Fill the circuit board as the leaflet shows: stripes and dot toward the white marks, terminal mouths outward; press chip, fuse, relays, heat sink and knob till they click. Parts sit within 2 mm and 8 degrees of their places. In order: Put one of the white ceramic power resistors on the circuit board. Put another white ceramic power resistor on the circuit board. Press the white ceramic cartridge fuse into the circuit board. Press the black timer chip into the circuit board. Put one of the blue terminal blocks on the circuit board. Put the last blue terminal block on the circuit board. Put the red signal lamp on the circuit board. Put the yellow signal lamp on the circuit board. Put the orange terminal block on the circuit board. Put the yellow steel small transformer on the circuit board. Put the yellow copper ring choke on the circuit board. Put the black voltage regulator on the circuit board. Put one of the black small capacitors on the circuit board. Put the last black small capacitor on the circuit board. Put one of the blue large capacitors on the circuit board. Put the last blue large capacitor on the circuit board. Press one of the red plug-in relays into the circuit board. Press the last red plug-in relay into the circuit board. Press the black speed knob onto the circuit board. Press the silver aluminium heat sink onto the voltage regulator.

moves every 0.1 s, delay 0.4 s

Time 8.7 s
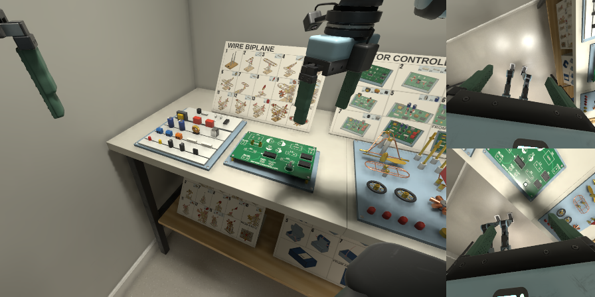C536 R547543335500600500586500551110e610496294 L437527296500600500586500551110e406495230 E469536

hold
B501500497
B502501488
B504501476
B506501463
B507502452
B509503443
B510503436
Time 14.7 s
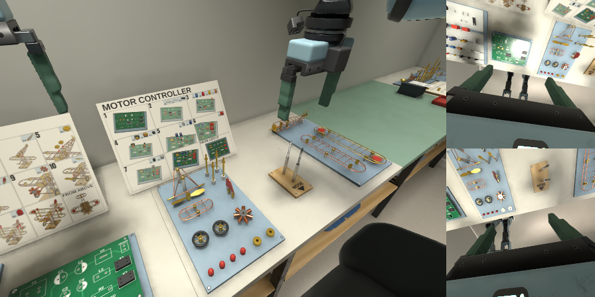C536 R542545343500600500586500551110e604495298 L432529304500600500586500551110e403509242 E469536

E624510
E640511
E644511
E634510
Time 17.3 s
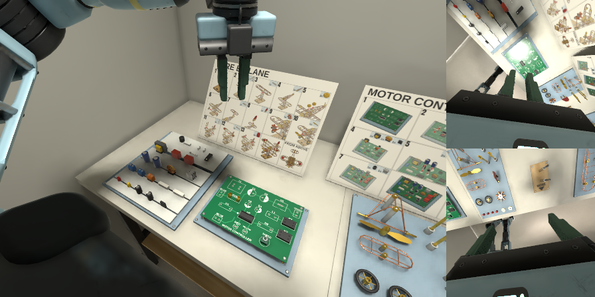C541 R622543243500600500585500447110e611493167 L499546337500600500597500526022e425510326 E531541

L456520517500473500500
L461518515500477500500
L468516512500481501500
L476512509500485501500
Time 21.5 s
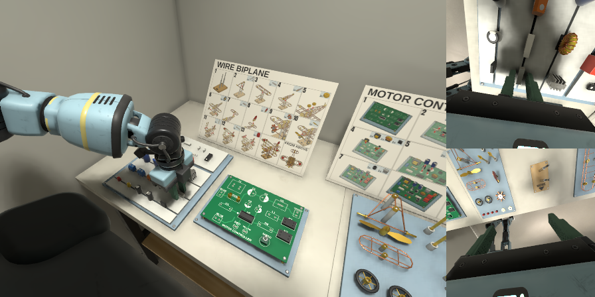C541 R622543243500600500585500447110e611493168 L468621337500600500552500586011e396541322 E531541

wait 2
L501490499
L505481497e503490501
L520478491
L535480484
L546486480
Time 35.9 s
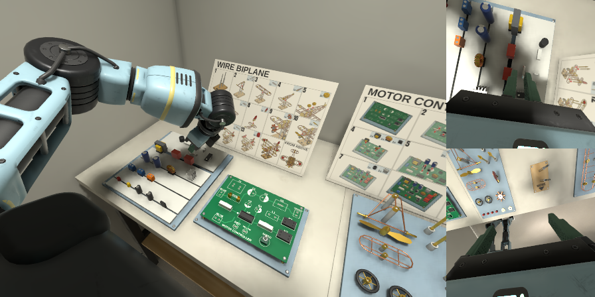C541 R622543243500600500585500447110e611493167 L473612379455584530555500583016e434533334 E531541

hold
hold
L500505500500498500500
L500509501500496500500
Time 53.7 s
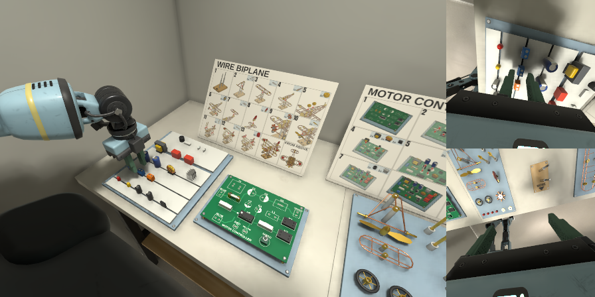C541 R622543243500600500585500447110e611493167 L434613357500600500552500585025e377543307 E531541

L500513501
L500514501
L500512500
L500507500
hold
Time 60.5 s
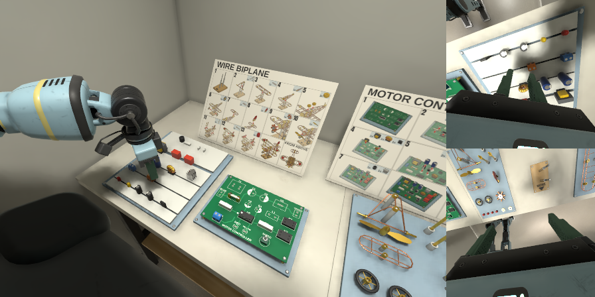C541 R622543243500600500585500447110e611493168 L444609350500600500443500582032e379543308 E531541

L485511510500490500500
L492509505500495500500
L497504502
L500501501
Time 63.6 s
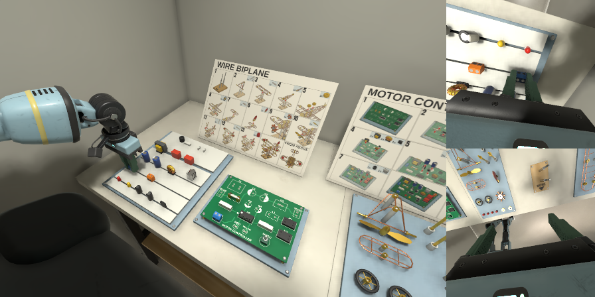C541 R622543243500600500585500447110e611493167 L426619362500600500415500552019e377545306 E531541

L552498481500533500500
L553500481500533500500e527493524
L553500480500533500500e532492525
L553500481500533500500e536493525
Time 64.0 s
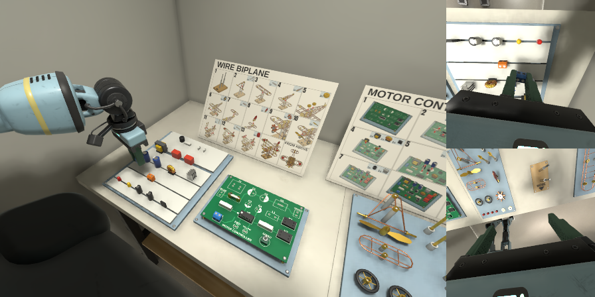C541 R622543243500600500585500447110e611493168 L441608357500600500436500577019e381543311 E531541

L552501481500532500500
L552501481500532500500
L551501481500532500500
L549502483500530500500e542496517
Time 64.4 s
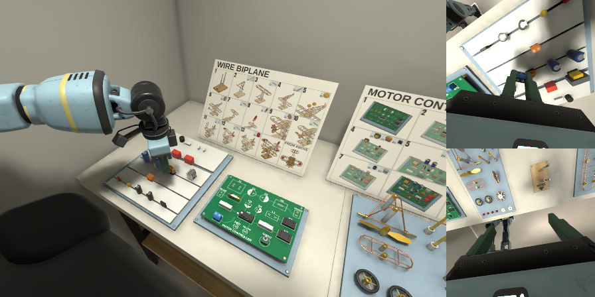C541 R622543243500600500585500447110e611493168 L464608348500600501481499598019e395540321 E531541

L542506485500525499500
L532510489500520499500
L518513493499512500500
L508512497500505500500
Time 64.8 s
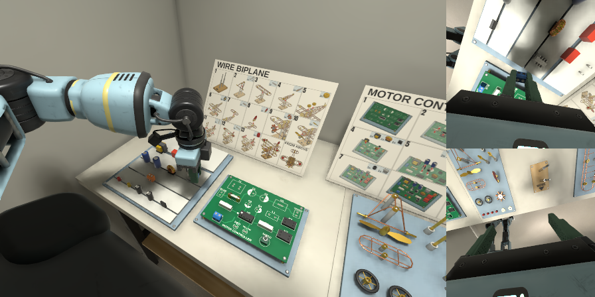C541 R622543243500600500585500447110e611493168 L486608340499600500529500596019e413539330 E531541

L502508500
L500503500
hold
hold
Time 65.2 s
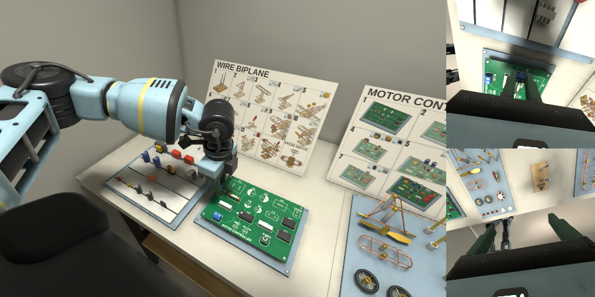C541 R622543243500600500585500447110e611493168 L497613336500600500552500586019e423541333 E531541

L499503500
L499506500
L500507501
L500506501
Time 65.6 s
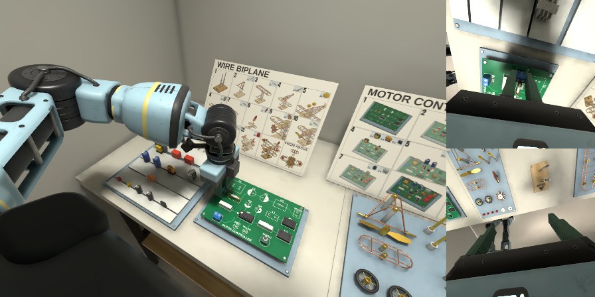C541 R622543243500600500585500447110e611493168 L498614336500600500552500585019e423541333 E531541

L500505500
L500505500
hold
L500501500
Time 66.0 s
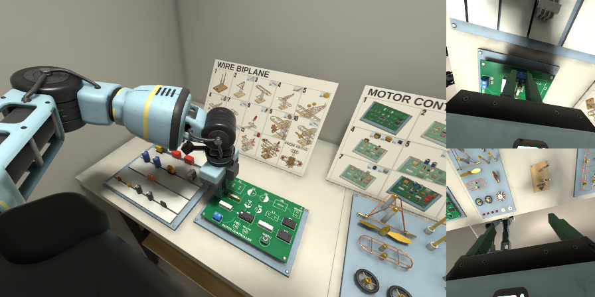C541 R622543243500600500585500447110e611493168 L498617336500600500552500585019e423542333 E531541

hold
hold
L500501500500500500510
L500501500500500500507
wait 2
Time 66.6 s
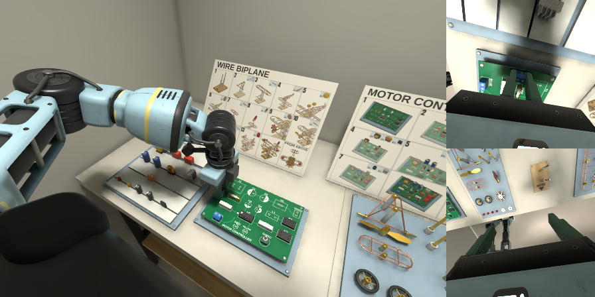C541 R622543243500600500585500447110e611493168 L498618336500600500552500586019e423543333 E531541

L500495500
L500488500
L493482501
L481480503
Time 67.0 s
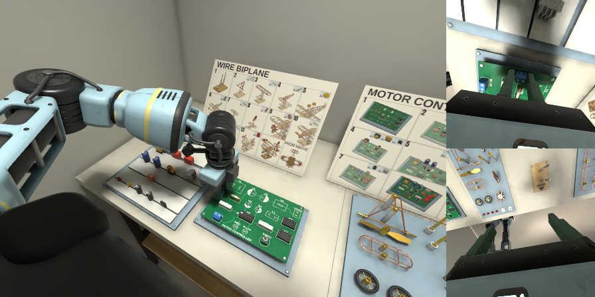C541 R622543243500600500585500447110e611493168 L498618336500600500552500586026e423543333 E531541

L466485506500500500496e466491490
L453493509
L446499510
L444500511
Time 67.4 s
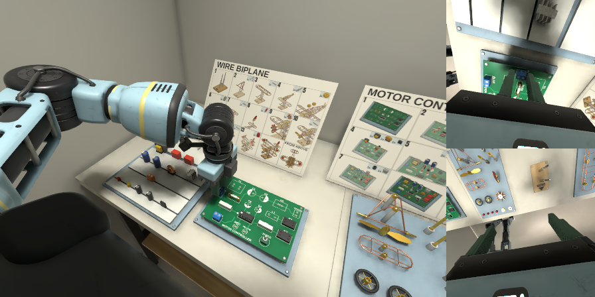C541 R622544243500600500585500447110e611493168 L494611336500600501552500586026e418540332 E531541

L444500511
L444500511
L443500510
L444500510
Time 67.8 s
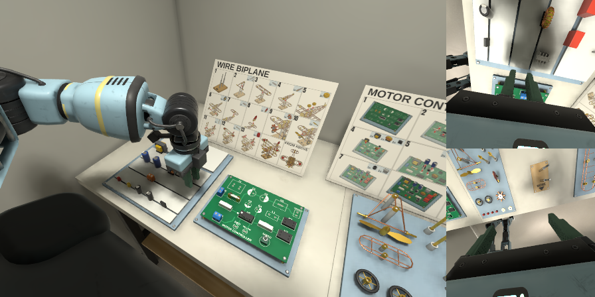C541 R622543243500600500585500447110e611493167 L472610341500600500552500586022e398541323 E531541

L444501511
L445501511
L448503510
L455506508
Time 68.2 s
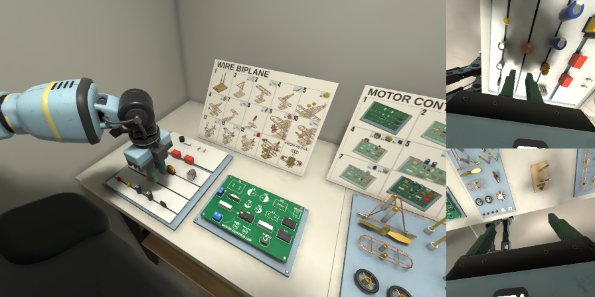C541 R622543243500600500585500447110e611493168 L448609345500600500552500585022e380543309 E531541

L466509506
L478512505
L488510503
hold
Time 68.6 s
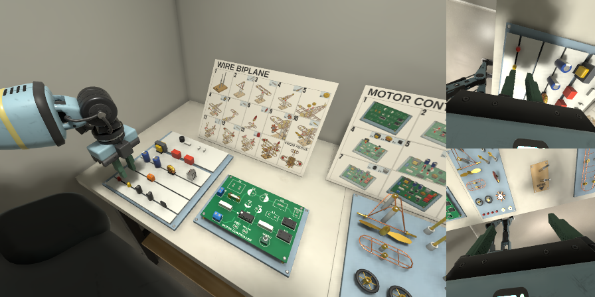C541 R622543243500600500585500447110e611493168 L425611350500600500552500585022e370545297 E531541

L499501500
hold
hold
L500504501
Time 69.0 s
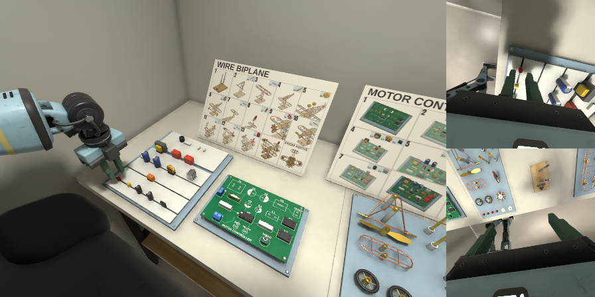C541 R622543243500600500585500447110e611493168 L419614351500600500552500586022e368546294 E531541

L500509501
L500512500
L501512500
L501509500
L500505500
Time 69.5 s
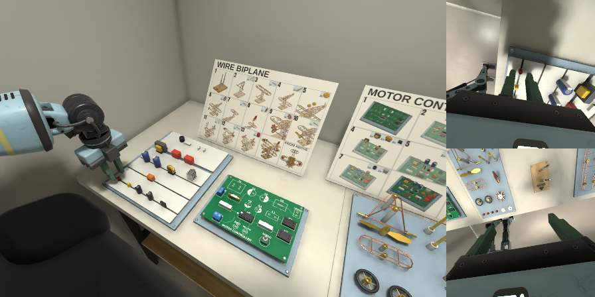C541 R622543243500600500585500447110e611493168 L419616351500600500552500586022e368546295 E531541

L500502500
L500501500
hold
L500500500500500500485
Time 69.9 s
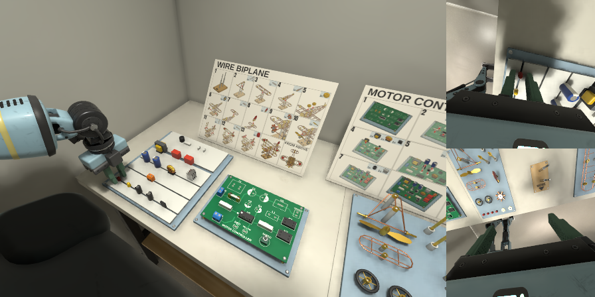C541 R622543243500600500585500447110e611493168 L419620351500600500552500586022e369546295 E531541

hold
hold
hold
hold
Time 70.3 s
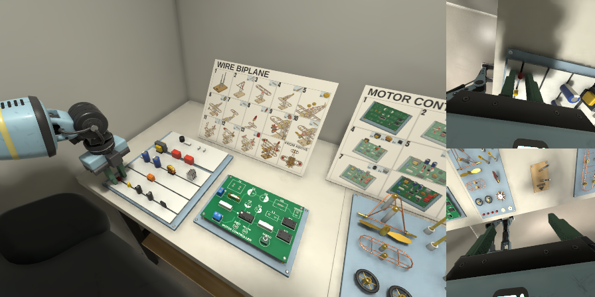C541 R622543243500600500585500447110e611493168 L419621351500600500552500586013e369546295 E531541

L500500500500500500497
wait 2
L501490499
L504479498
L518472492
L532472485
L544480481
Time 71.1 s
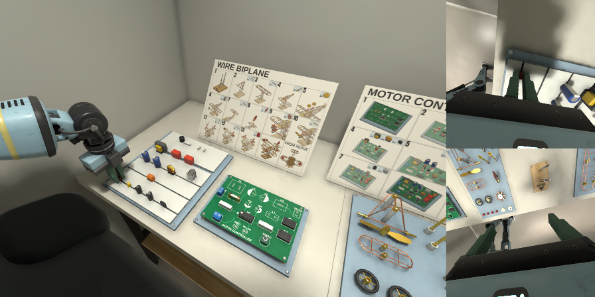C541 R622543243500600500585500447110e611493167 L419619351500600500552500585009e369546295 E531541

L549490478
L551497477
L551499477
L552501477e529496532
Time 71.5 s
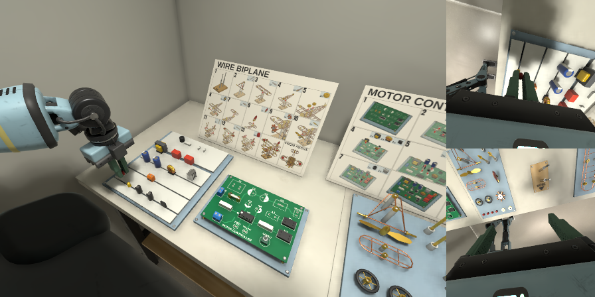C541 R622543243500600500585500447110e611493168 L431608345500600501552499586009e371545298 E531541

L552501477
L552499477
L552500476
L552500476
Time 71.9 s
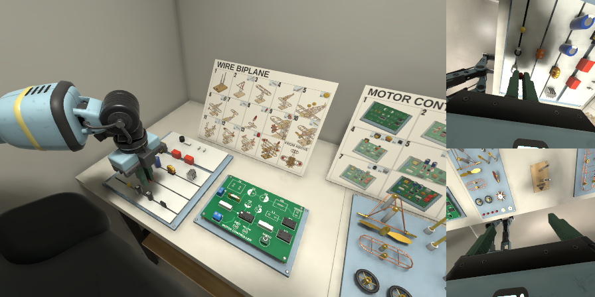C541 R622543243500600500585500447110e611493168 L454608335500600500552500586009e381544311 E531541

L551500477e551497527
L551500477e554495524
L551500477
L550500478
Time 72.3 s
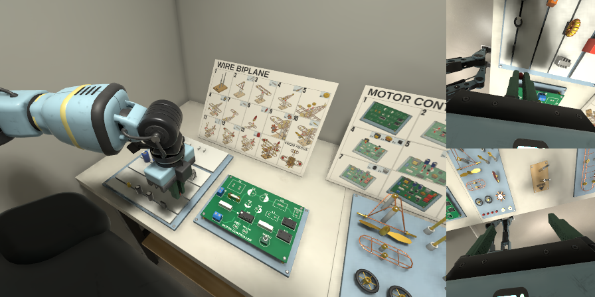C541 R622543243500600500585500447110e611493168 L476607325500600500552500586009e400543324 E531541

L545501480
L531509486
L516515493
L505516498
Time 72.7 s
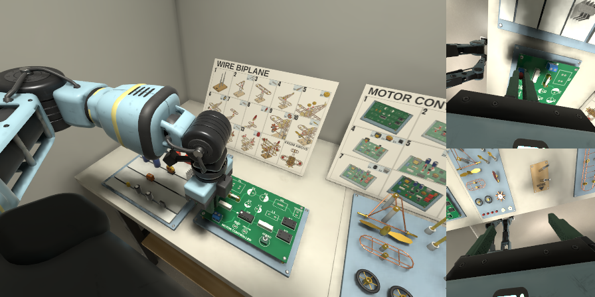C541 R622543243500600500585500447110e611493167 L498607315500600501552500586009e424542333 E531541

L500512500
L500506500
L500502500
hold
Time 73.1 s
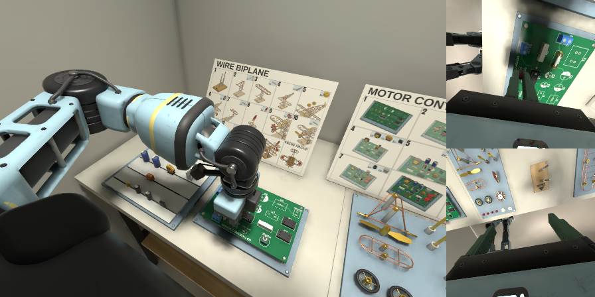C541 R622543243500600500585500447110e611493167 L507612311500600500552500586009e435545334 E531541

hold
L500503500
L500506500
L500507500
L500505500
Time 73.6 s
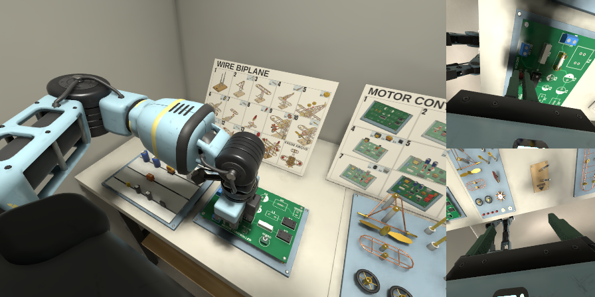C541 R622543243500600500585500447110e611493167 L507613311500600500552500586009e434546334 E531541

L500505500
L500505500e502500499
Le502499499
hold
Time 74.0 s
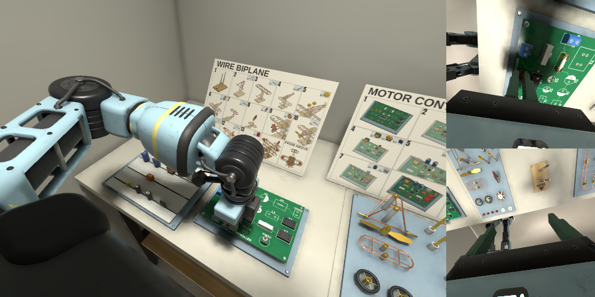C541 R622543243500600500585500447110e611493167 L507616310500600500552500586009e435547334 E531541

L500501500
hold
L500501500500500500507
hold
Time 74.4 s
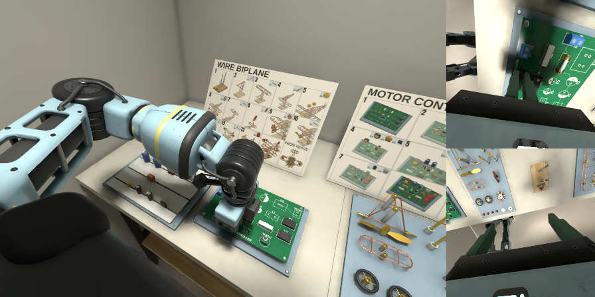C541 R622543243500600500585500447110e611493168 L507618311500600501552500586009e435548334 E531541

hold
hold
L500499500
L500493500
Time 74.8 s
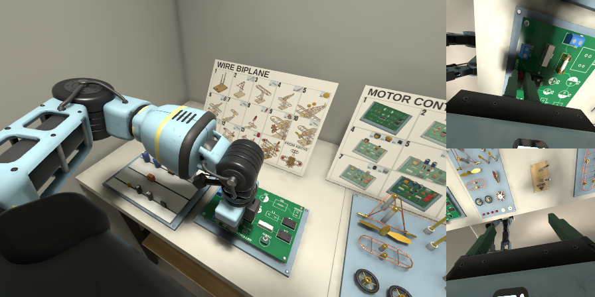C541 R622543243500600500585500447110e611493168 L507618311500600501552500586016e435548334 E531541

L498485501500500500506
L490481504
L480481508
L466488515
L455496519e448495490
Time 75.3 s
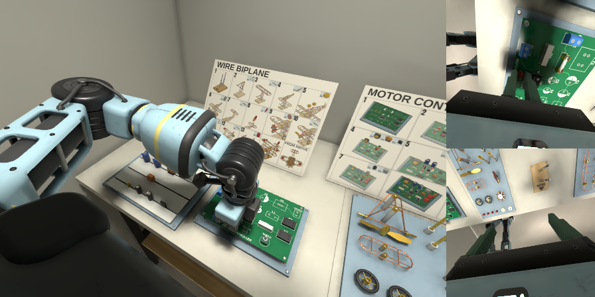C541 R622543243500600500585500447110e611493168 L507615311500600500552500585016e434547334 E531541

L450500521e445495485
L451500521
L451499522
L451500521
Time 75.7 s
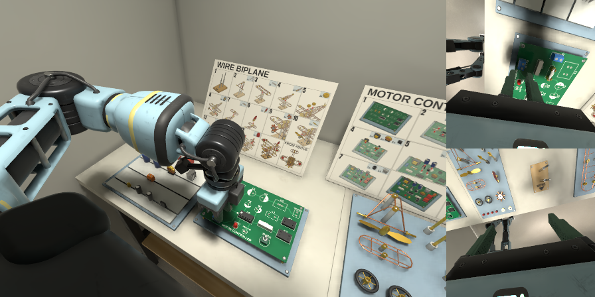C541 R622543243500600500585500447110e611493167 L493609317500600501552500586022e418543332 E531541

L450500521
L450501521
L451501522
L451500522
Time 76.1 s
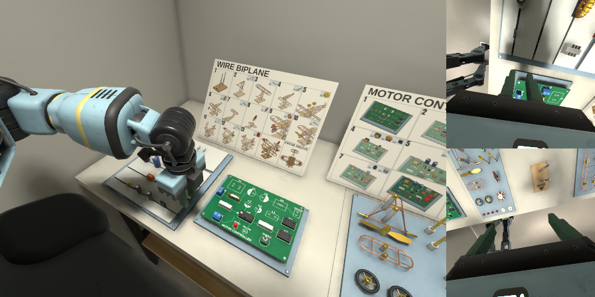C541 R622543243500600500585500447110e611493167 L472609326500600500552500585022e395543322 E531541

L451500521
L453502520
L459505518
L466508515
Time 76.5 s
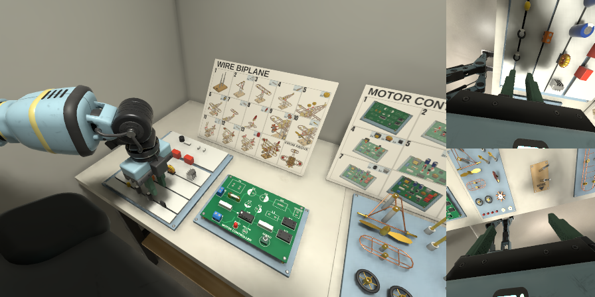C541 R622543243500600500585500447110e611493167 L450609335500600500552500586022e379544308 E531541

L476510511
L486511507
L494507503500500500500
hold
